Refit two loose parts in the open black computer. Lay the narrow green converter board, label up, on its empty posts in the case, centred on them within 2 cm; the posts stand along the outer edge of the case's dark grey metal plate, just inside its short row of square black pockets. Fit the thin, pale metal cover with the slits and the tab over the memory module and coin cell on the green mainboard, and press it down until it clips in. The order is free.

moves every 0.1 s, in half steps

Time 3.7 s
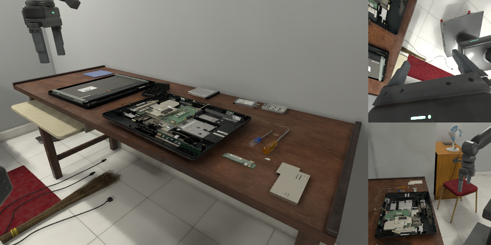C526 R408531418500600500512500401110e377437329

R500500500500500500497
R515506497500502500500
R538516493500508500491
R563526489500512500500
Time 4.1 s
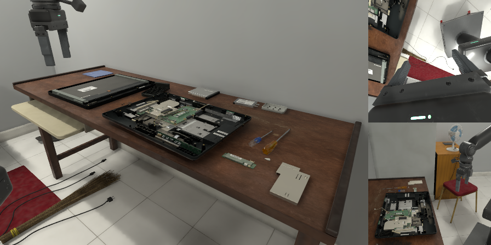C526 R413533417500600500508500400104e378437330

R580532487500514500488
R590536485500516500500
R593536484500518500494
R594538485500516500500
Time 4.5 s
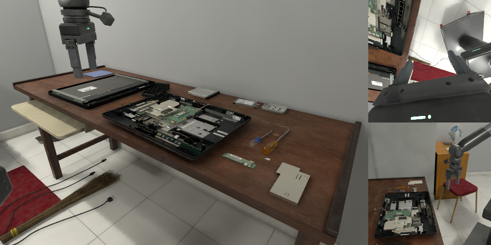C526 R433541414499600500495500400090e384438337

R594538485501516498495
R593538484501518498500
R593538484500518500495
R593538484500516500500
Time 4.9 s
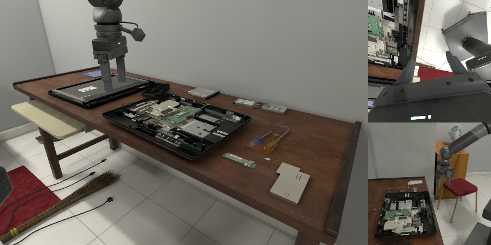C526 R451549411499600500484500401080e393442345

R595538483501516498494
R594538482501518498500
R593538484500518500495
R594538485500516500500
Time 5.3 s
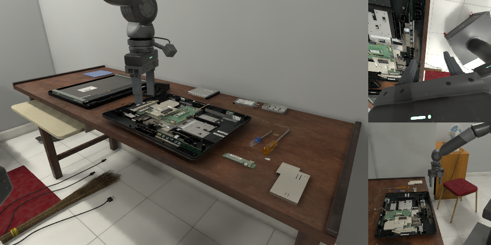C526 R475559407499600500470500405069e405448353

R593538484501516498495
R593538484501518498500
R593538484501518498494
R593538484500516500500e557548529
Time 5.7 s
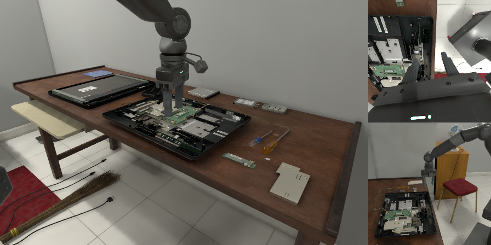C526 R495567404499600500457500409058e418457359

R593536484500516500495e558552527
R593538484501516498500e563556518
R594538485501518498495
R593540484501518498500
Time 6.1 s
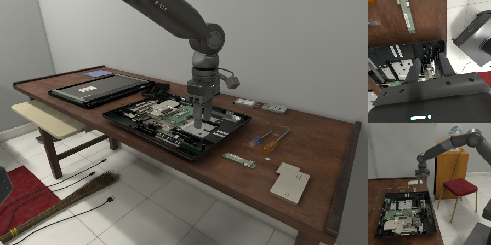C526 R516576401499600500446500416048e432470363

R593540484498516499500
R588542484500514500500
R582548487501510498500
R567546489501506498500
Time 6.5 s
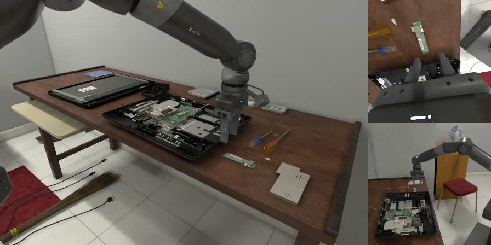C526 R534586398499600500439499421048e446486365

R548540492501502498497
R531528494
R517518498
R507508499
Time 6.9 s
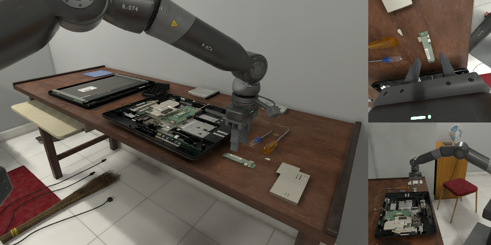C526 R540591397500600500438500421048e452495364

R503504499
hold
R500500500
R500500500
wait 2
R500502500
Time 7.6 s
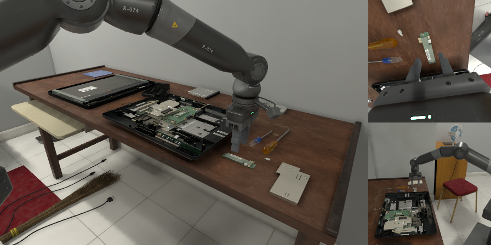C526 R541592396500600500438500421045e453495364

R497522505
R495542509
R495548509
R497540505
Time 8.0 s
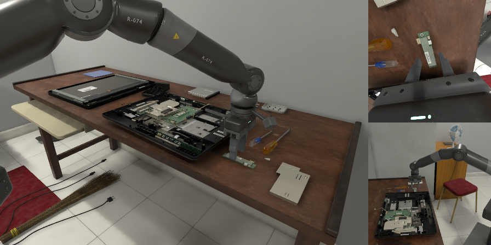C526 R540599398500600500438500421045e454499366

R499526502
R500514500
R500506500
hold
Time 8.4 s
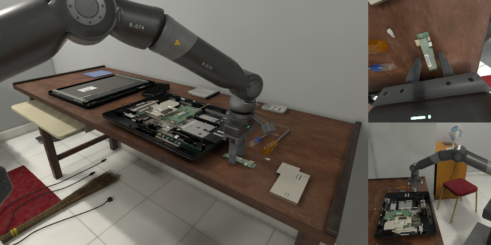C526 R540603398500600500438500421045e455501366

R500500500500498500468
hold
R500500500500500500500
hold
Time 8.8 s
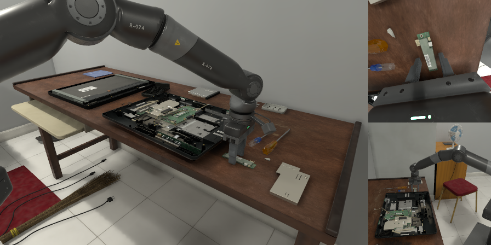C526 R540603398500600500439500421041e455501366

hold
hold
hold
hold
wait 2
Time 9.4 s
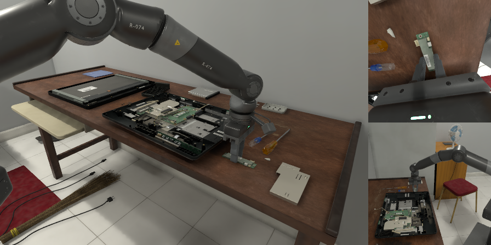C526 R540603398500600500439500421023e455501366

R497472501
R493446505
R478428515
R462428527
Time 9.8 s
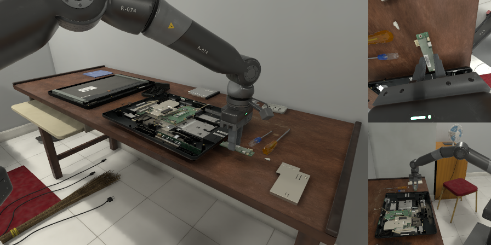C526 R536591401500600500439501421023e451495366

R441442541
R427468551499502502500
R419486556
R418494558500502500500
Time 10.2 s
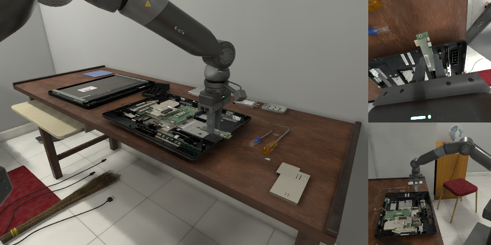C526 R520585412500600500438500422023e441484370

R417496560500502500500
R417498557
R417498557500502500500
R416498559
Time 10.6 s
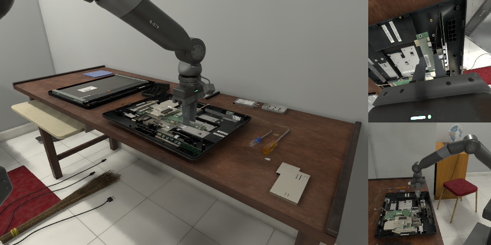C526 R502585425500600500437500423023e429477376

R416496559500502500500
R418496558
R418496558499502502500
R417498557
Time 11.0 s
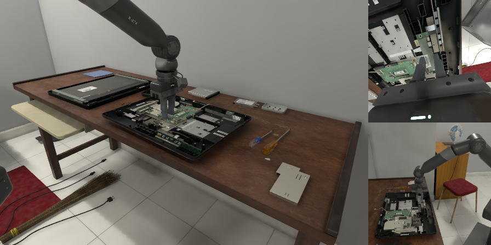C526 R484584437500600500436500423023e419474381

R416498559502502501500
R418500558
R422506556500502500500
R429516550
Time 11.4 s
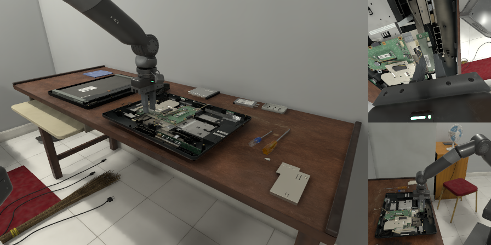C526 R468585448500600500435500424023e409473386

R445526538
R466528525
R482524513
R493516505
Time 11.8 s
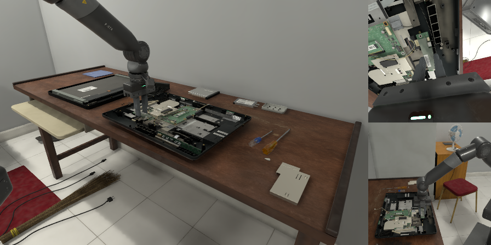C526 R459591454500600500435500424023e406476390

R497508501
hold
R500502500
hold
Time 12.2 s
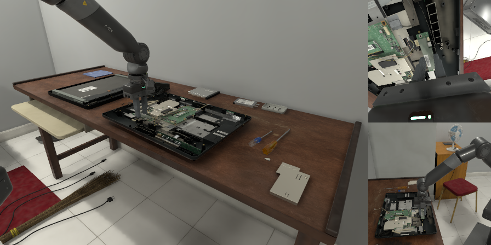C526 R459592455500600500435500424023e406476390

hold
hold
R506512501500498500500
R513524500
R512524499500498500500
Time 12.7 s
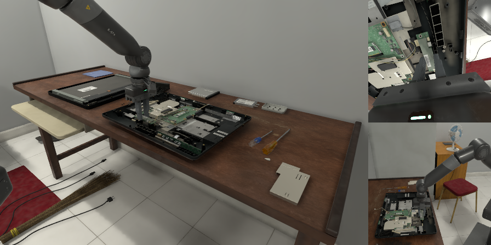C526 R461595455500600500435500424023e407478391

R504518500
R500512500
R500508500
R500506500
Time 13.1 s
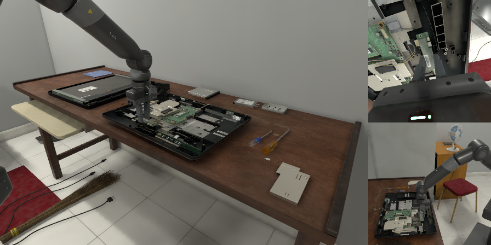C526 R461598455500600500436500423023e408480392

hold
hold
R498502499500500500515
hold
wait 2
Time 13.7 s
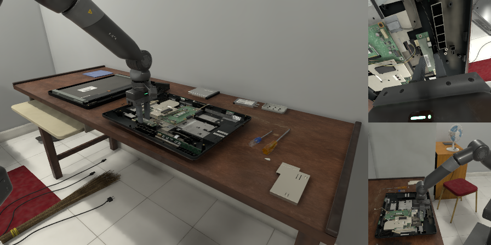C526 R461598455500600500436500423029e408480392

hold
hold
R500496500
R500488500
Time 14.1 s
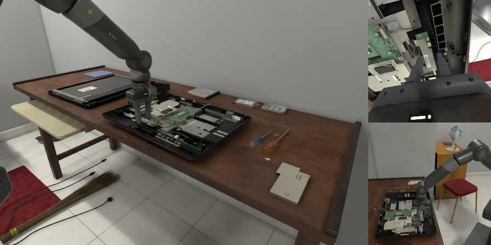C526 R461598455500600500436500423038e408480392

R500476500
R500466500
R507458495
R522452485
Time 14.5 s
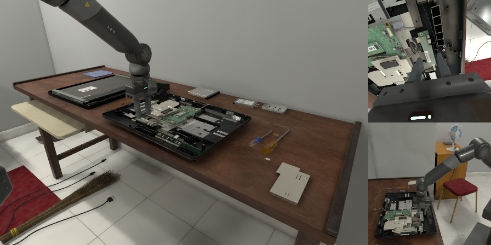C526 R462591454500600500436500423038e407476390

R541454470500494500504
R562464456501484498500
R574478447500474496509
R578490444501466494500
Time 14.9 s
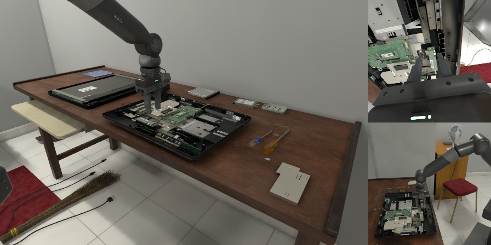C526 R472584447501600501442501418040e412472384

R580496445501464494507
R581500444499464493500
R580500445499464493505
R581500444501464494500
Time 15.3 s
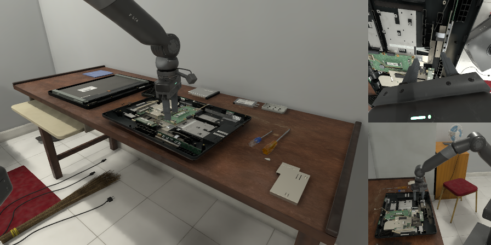C526 R492583434506600502470504405056e422472377

R579500443501462494505
R579500443499462493500
R580500445501464494505
R580500445501464494500
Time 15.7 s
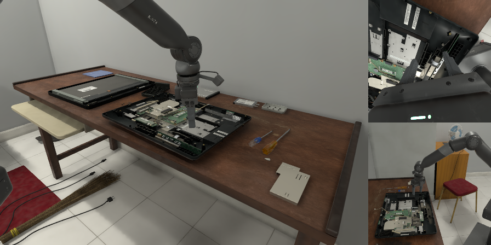C526 R507583423509599504495505400066e433473368

R580498445501464494505
R579498447502464492500
R579500443500464491505
R578500444499464493500
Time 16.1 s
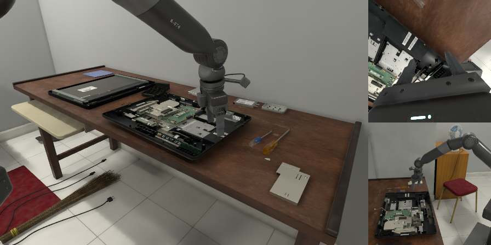C526 R527583409513599509527505404076e443477359

R580500445501464494505
R580500445501464494500
R578498444501464494505
R578500444501462494500
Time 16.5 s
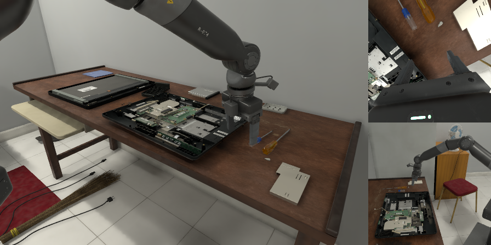C526 R544583397514598513552504415086e453484349

R580502445502462492505
R578502444502464492500
R577508446499468493500
R574518447500474496500
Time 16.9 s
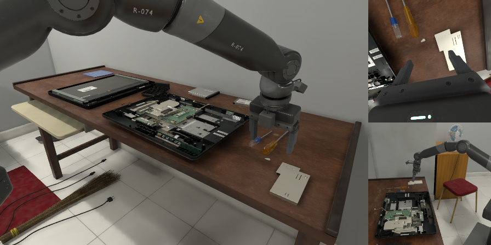C526 R559583386515597517572501430091e464495339

R563528455499484497500
R549532465501494498500
R530528482501498498503
R516520488
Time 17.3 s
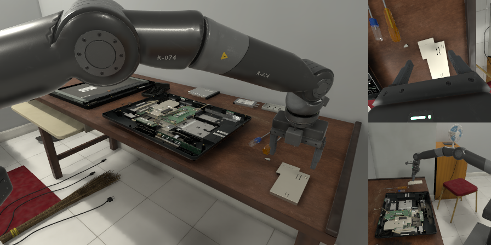C526 R572590378514597519579501438091e470510336

R507510495
R505504496
hold
R501502498
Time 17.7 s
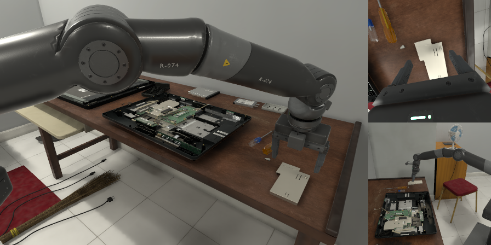C526 R573592377515597519579500438094e471512336

hold
R500500500
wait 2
R500522500
R498542499
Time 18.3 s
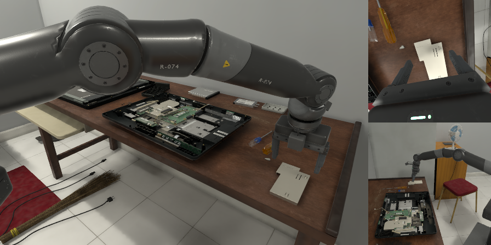C526 R573594377515597519579500438094e471513336

R498546499
R498534499
R500524500
R500514500
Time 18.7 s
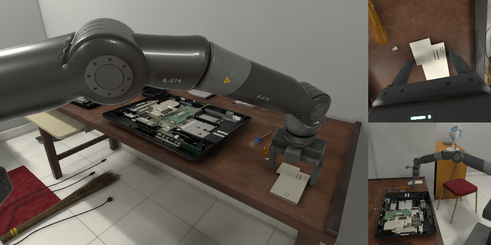C526 R573602377515597519579500438094e472517336

hold
R500502500
R500500500500500500471
hold
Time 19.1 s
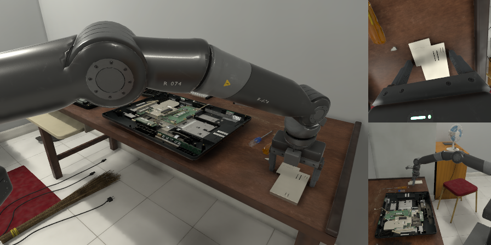C526 R573603377515597519579500438094e472518336

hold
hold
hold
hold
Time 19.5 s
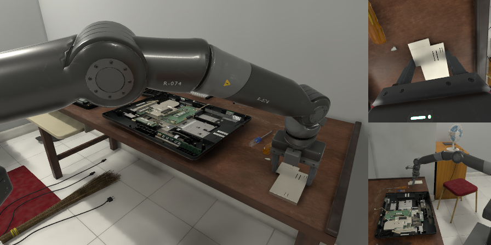C526 R573603377515597519579500438077e472518336

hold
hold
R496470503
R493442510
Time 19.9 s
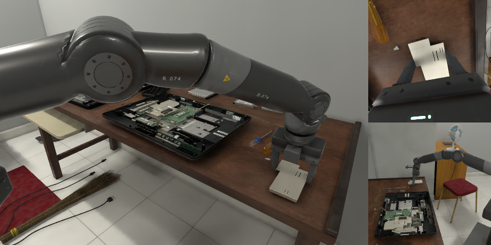C526 R573598377515597519579500438077e472516336

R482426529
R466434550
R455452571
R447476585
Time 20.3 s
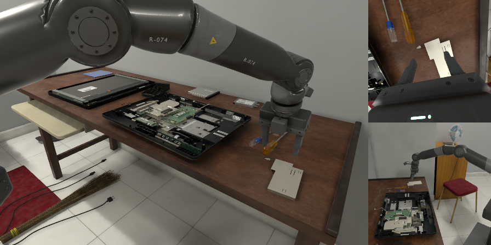C526 R565587389515597519579500438067e467504340

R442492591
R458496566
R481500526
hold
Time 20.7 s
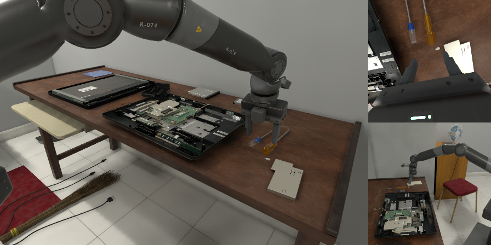C526 R558586400515597519579500438065e463498347

hold
R512506482500496500508
R525512461500494500520
R535518448500492500500
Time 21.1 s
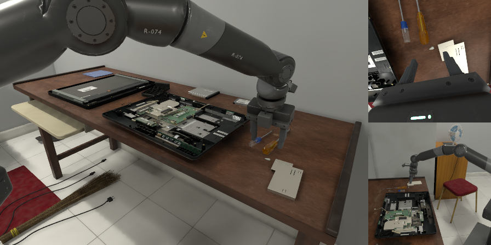C526 R561588395514597519580500441072e465501344

R538520448500490500524
R534518450500490500500
R525512461500494500508
R516506475500496500500
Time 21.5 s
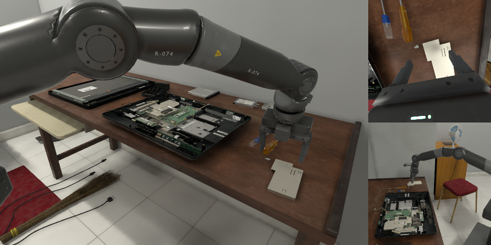C526 R568591385513597520584500446093e469508339

R510504485
R507502492
R502502496
R501500498
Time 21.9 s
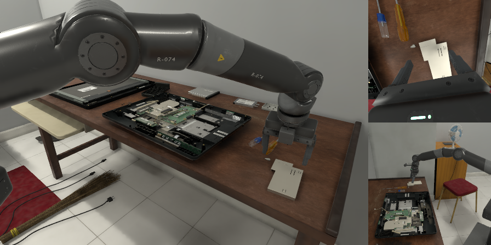C526 R569592384513597520584500446093e470510338

hold
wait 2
R507520492
R513540484
R510546485500502500500
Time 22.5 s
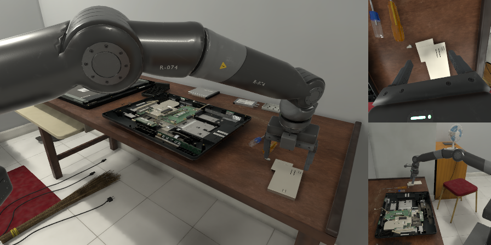C526 R570596382513597520584500446093e471514338

R506538494
R502524496
R501514498
R500504500
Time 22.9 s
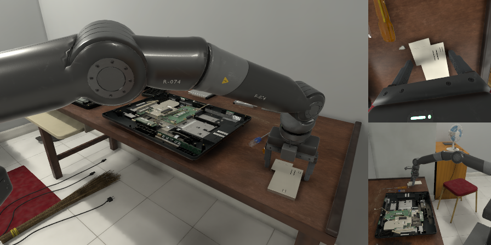C526 R571602381513597520584500445093e472518337

hold
R500500500
R500500500500500500473
hold
hold
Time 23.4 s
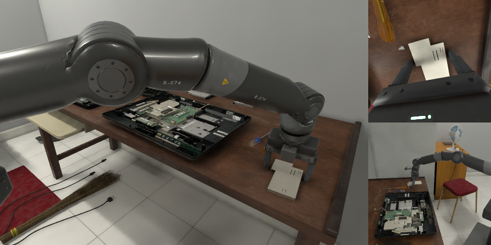C526 R571603381513597520584500445093e472518338

hold
hold
hold
hold
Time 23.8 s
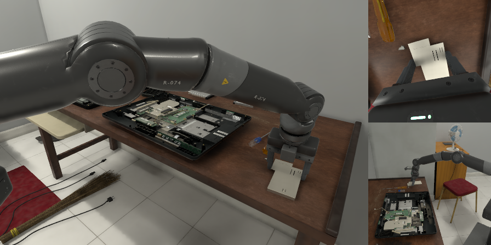C526 R571603381513597520584500445077e472518338

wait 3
R498472504
R495446509
R483428527
R468432546
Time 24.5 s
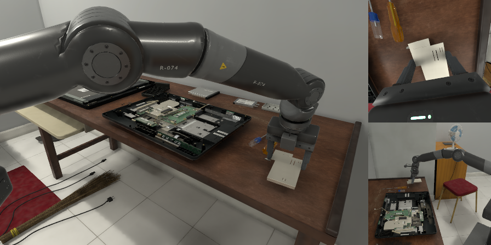C526 R569593384513597520584500445077e470511338

R455450567500502500500
R446476578
R444490586500502500500
R444496586500504500500
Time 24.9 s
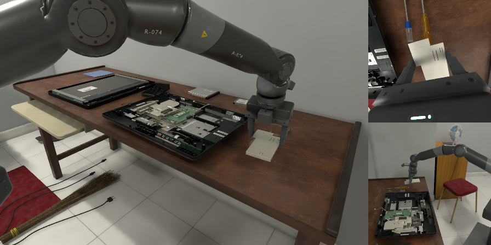C526 R560586398514597520583500444077e464500346

R443498588
R443498588500502500500
R442496587500504500500
R443498585
